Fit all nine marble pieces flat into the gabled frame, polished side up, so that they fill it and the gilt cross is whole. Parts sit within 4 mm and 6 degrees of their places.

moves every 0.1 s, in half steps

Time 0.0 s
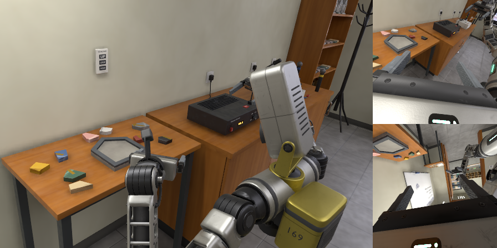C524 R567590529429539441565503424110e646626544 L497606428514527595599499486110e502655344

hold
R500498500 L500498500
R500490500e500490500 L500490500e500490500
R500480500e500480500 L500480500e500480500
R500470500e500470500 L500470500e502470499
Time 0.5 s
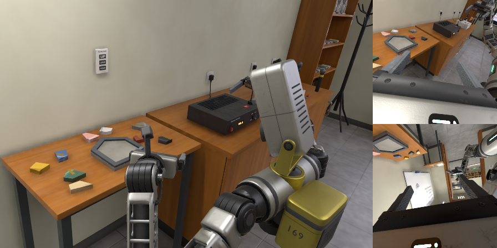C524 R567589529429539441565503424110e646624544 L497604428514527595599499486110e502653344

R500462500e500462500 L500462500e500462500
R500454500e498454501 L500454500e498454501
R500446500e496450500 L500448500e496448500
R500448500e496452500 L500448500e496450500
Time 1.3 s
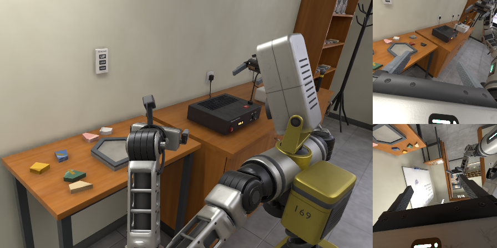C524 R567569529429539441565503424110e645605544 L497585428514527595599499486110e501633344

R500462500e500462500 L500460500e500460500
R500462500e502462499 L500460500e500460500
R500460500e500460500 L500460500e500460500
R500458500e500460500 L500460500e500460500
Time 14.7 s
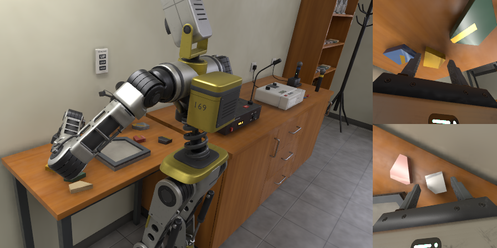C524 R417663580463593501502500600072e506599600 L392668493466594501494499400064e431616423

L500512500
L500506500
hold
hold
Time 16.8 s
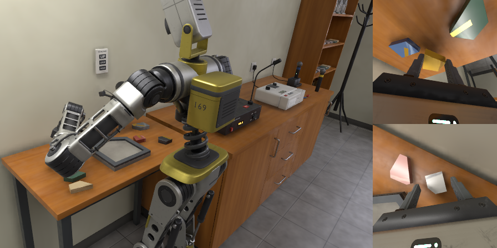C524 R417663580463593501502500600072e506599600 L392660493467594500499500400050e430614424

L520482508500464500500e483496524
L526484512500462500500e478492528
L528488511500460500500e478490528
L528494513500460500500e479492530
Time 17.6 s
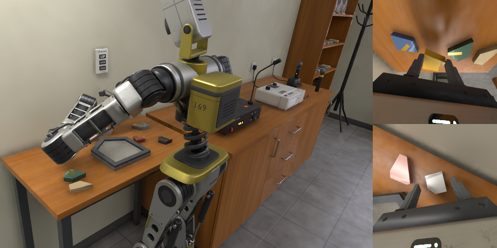C524 R417663580463593501502500600072e506599600 L403657498471594482554500416050e422611436

L530500512500460500500e484490532
L530500512500460500500e484490532
L530500512500460500500e486490531
L528498513500460500500e485486529
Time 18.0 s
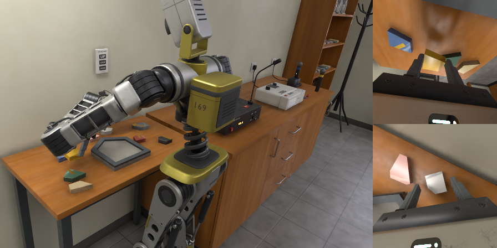C524 R417663580463593501502500600072e506599600 L410657501478594474577500436050e418609443

L529498515500462500500e487486528
L529500515500460500500e489488528
L531500514500460500500e488486526
L531500514501460502500e487484524
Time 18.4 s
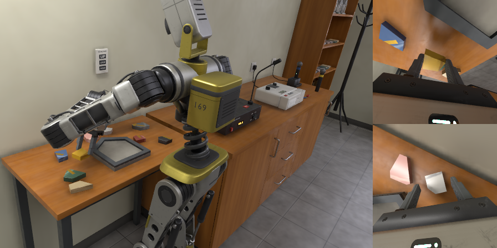C524 R417663580463593501502500600072e506599600 L416657504487594469592500461050e416606449

L529498515501460502500e489482523
L530498516500460500500e489482523
L530500516500460500500e488480521
L532500516502460499500e490480520
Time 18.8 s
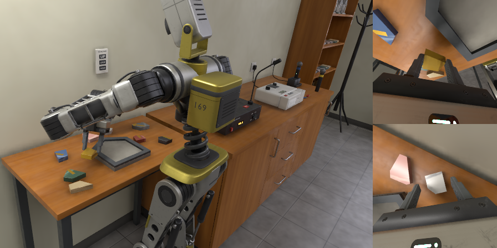C524 R417663580463593501502500600072e506599600 L423657507496594466599500490050e413603454

L531498514500460500500e489478519
L529500515500460500500e489478519
L530500516500460500500e490476520
L530498516500462500500e490476516
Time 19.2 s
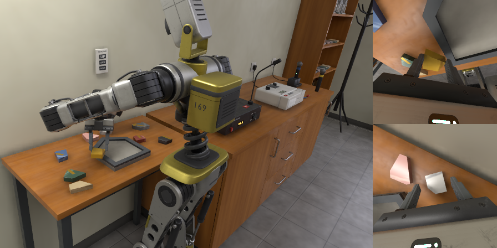C524 R417663580463593501502500600072e506599600 L429657510506594467598500519050e411598458

L530498516500462500500e495486513
L530500516500460500500e502500508
L530500516500460500500
L530504516500460500500
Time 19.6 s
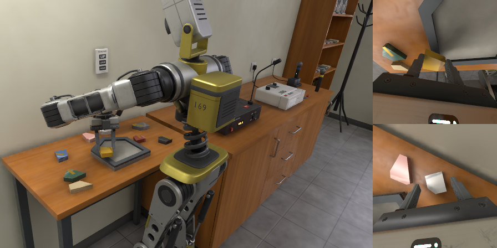C524 R417663580463593501502500600072e506599600 L435657513514594470590500544050e411597460

L530508516501460502500
L528514516500460500500
L525516515500462500500
L517514512500470500500
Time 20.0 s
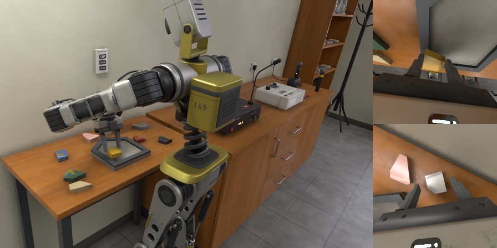C524 R417663580463593501502500600072e506599599 L442660517523594476571501571050e413601461

L510510506500480500500
L504504503500490500500
L500500500500496500500
hold
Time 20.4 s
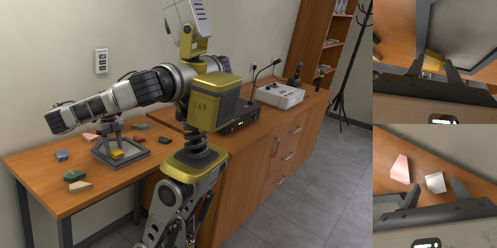C524 R417663580463593501502500600072e506599599 L443661518526594478563501577050e413602460

hold
L502502499500502500500
L504504498500504500500
R500504500 L504506498
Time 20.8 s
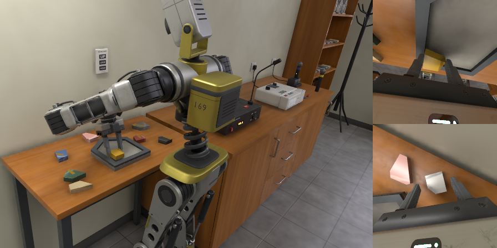C524 R417663580463593501502500600072e506599600 L443661518525594478565501576050e413602460

R498508501 L502510499
R498514501 L499514498
R500520500 L499514498
R502522499 L500510496
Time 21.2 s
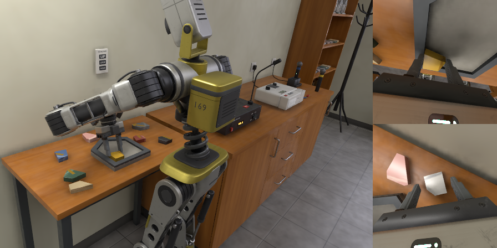C524 R417666581463593501502500600072e505600599 L443664518525594478565501576050e414603460

R500520500 L500506496
R500514500 L500504496
hold
R500502500
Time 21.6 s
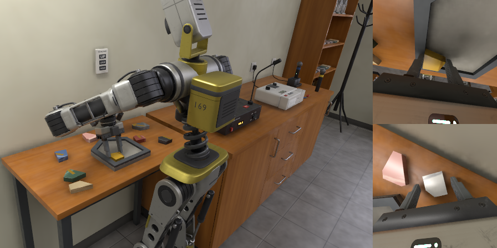C524 R417669580463593501502500600072e505601598 L443665517526594478564500576050e414603459

R500500500500500500460 L500502500500500500510
R500500500500500500460 L500502500500500500506
R500500500500500500460
R500500500500500500460 L500500500
R500500500500500500490
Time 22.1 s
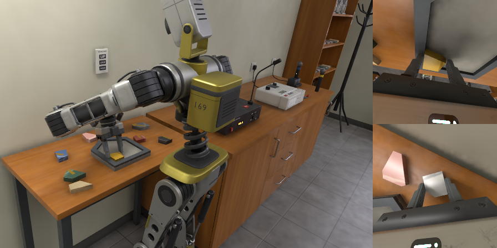C524 R417669580463593501502500600047e505601598 L443665517526594478564500576056e414604459

R500494500500500500490 L500496500
R500486500500500500490 L500492500
R498474501 L500486500
R500464500 L500482500
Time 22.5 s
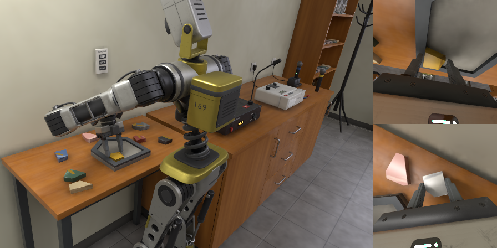C524 R417666580463593501502500600047e505600599 L443663517525594478564500576056e414603459

R500464500 L500480500
R500472500 L500482500
R500484500 L500488500
hold
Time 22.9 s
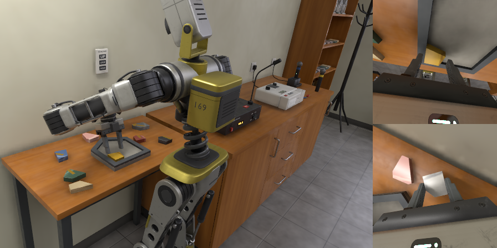C524 R417661580463593501502500600047e506598600 L443660517526594478564500576056e413602459

hold
hold
L498498496500508500500
R500500500500502500500 L497496493501516502496
R502496499500508500500 L493494481501526502500
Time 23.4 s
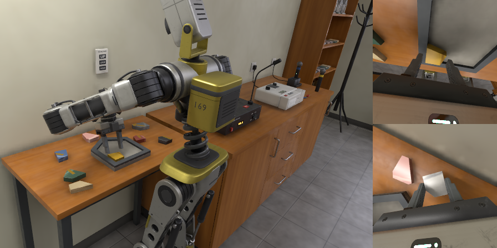C524 R417661580463593501503500600047e505598600 L443659516524594477569500573054e413601459

R505490496501516502500 L490492469500534500500
R511484490501526502500 L484492463500538500500
R518484482500534500500 L483494461500538500500
R524486477499538498500 L485498460500538500500
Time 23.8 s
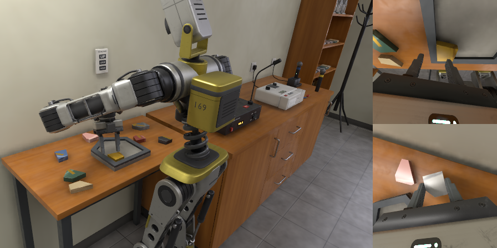C524 R419658578463593508521500598047e506598600 L440658509517595472585500552052e411598455

R527488473500538500500 L485498460500538500500
R526492472500538500500 L484500459501538502500
R524498473500538500500 L485500460502538499500
R525500474500538500500 L483500461502538499500
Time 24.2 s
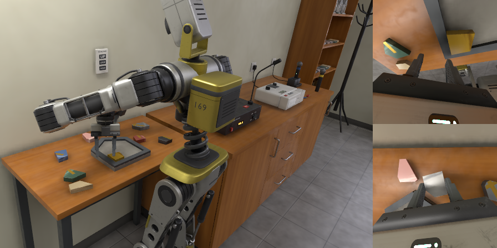C524 R425656573467593518547500588047e505600599 L437658500508595470597500526052e410596449

R527500473500538500500 L483500461500538500500
R529500473500538500500e492524479 L485500460500538500500
R528500471500538500500 L483500461500538500500
R528500471499540498500 L483500461500536500500
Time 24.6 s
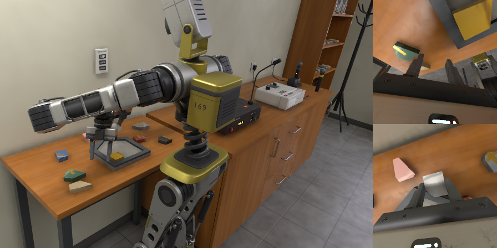C524 R430657568472593525568500574047e504604595 L434658493500595469600500501052e410593442

R527500473500540500500e482506482 L484500463500536500500
R527500473500538500500e479492488 L484500463502538499500
R527498473500538500500e474480493 L484500463502538499500
R528498471500538500500e471478492 L485500460500538500500
